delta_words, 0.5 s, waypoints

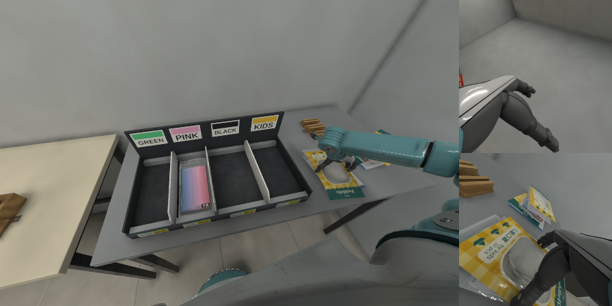R 436 526 381, 3 100 0, 99 -3 10, 96, tips 15 -20 119, 21 113 120, 4 113 121. L -332 -197 -40, 19 -24 95, 96 24 -13, 96, tips 15 12 123, 21 -106 124, 4 -106 125. Base. Head -20 48. Camera 555, 0 74 67, 100 0 0

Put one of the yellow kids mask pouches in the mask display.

R right 0 tipaway 0t500511505i500490505m500490504 L right 0 E500500
